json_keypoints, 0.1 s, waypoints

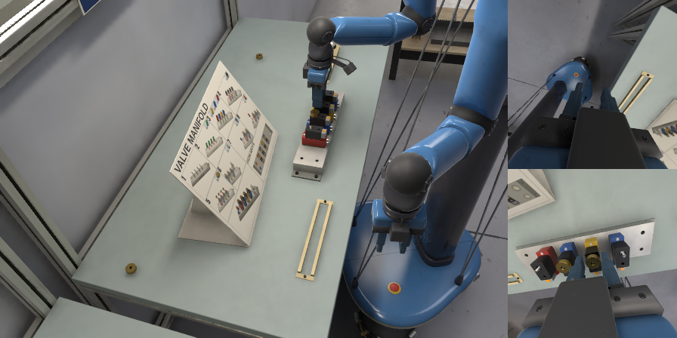R 313 -147 112, 0 0 -100, -44 -90 0, 33. L 284 393 140, 0 0 -100, 97 -26 0, 36. Base. Camera 564 875 953, -2 -68 -73, -99 12 -9
{"right": {"points": [313.0, -147.1, 231.7, 325.1, -123.3, 111.7, 301.8, -170.7, 111.6]}, "left": {"points": [284.5, 393.4, 260.0, 311.3, 386.1, 140.0, 257.2, 400.4, 140.1]}, "base": [0.0, 0.0, 0.000]}

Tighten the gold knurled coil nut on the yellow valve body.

{"right": {"points": [313.3, -147.0, 232.3, 305.8, -122.3, 112.2, 319.8, -172.5, 112.3]}, "left": {"points": [284.7, 393.9, 259.1, 311.4, 386.6, 139.1, 257.3, 400.8, 139.2]}}
